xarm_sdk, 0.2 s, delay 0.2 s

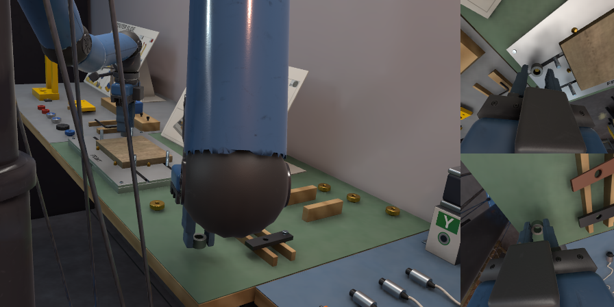R 206 -114 40, 0 1 -100, 77 -64 0, 25. L 585 408 50, 0 0 -100, -93 -37 0, 38. Base. Camera -399 -516 429, 82 48 -31, 53 -85 8
right.set_servo_cartesian([206.5, -114.2, 39.6, -179.7, -0.2, 50.4])
right.set_gripper_position(225)
left.set_servo_cartesian([585.1, 408.2, 50.1, -179.9, -0.1, -68.3])
left.set_gripper_position(339)
base.move(0.0, 0.0, 0.0)

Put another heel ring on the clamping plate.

right.set_servo_cartesian([268.0, -53.5, 83.4, -179.8, -0.2, 50.9])
right.set_gripper_position(2)
left.set_servo_cartesian([585.4, 407.7, 87.1, -179.9, -0.1, -68.3])
base.move(0.1, 0.0, 0.0)
